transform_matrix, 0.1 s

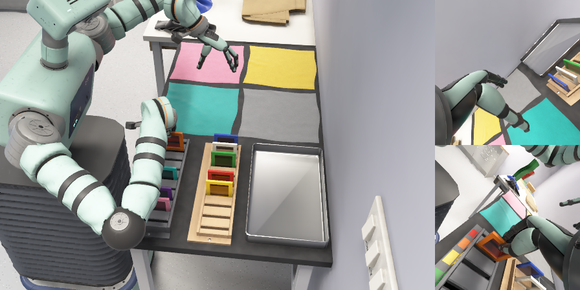R 382 -9 103, 2 10 -99, 5 99 10, 1, tips 12 32 104, 17 45 105, 4 46 106. L 500 137 232, 0 0 -100, -100 0 0, 81, tips 13 10 103, 18 -89 104, 3 -90 105. Base. Camera 628 -935 973, -8 71 -70, 99 11 0
right matrix: -0.999 0.052 0.016 0.382 0.053 0.993 0.104 -0.009 -0.010 0.104 -0.994 0.103; gripper: 0.001; thumb: 0.012 0.032 0.104; index: 0.017 0.045 0.105; middle: 0.004 0.046 0.106
left matrix: 0.001 -1.000 -0.002 0.500 -1.000 -0.001 0.000 0.137 0.000 0.002 -1.000 0.232; gripper: 0.081; thumb: 0.013 0.010 0.103; index: 0.018 -0.089 0.104; middle: 0.003 -0.090 0.105
base: 0.000 0.000 0.000

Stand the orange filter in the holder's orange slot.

right matrix: -0.999 0.053 0.007 0.382 0.053 0.994 0.094 -0.008 -0.002 0.094 -0.996 0.103; gripper: 0.000; thumb: 0.014 0.046 0.099; index: 0.016 0.035 0.101; middle: 0.004 0.039 0.103
left matrix: 0.001 -1.000 -0.002 0.500 -1.000 -0.001 0.001 0.137 -0.001 0.002 -1.000 0.233
